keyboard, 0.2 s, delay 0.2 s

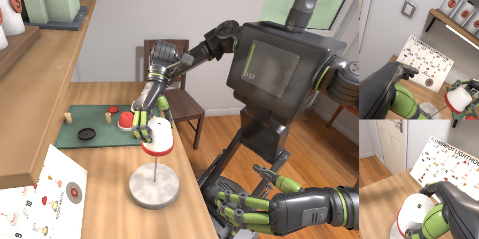R -14 372 439, 34 89 -30, -68 1 -74, 69, tips 15 6 124, 23 88 125, 6 91 125, -10 42 56, -22 41 51. L 160 319 247, -59 37 71, 77 0 64, 96, tips 15 12 123, 21 -106 124, 4 -106 125, -13 -107 122, -28 -104 102. Base. Camera 625, 7 59 80, 99 -12 0

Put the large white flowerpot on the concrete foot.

R> f43 x15
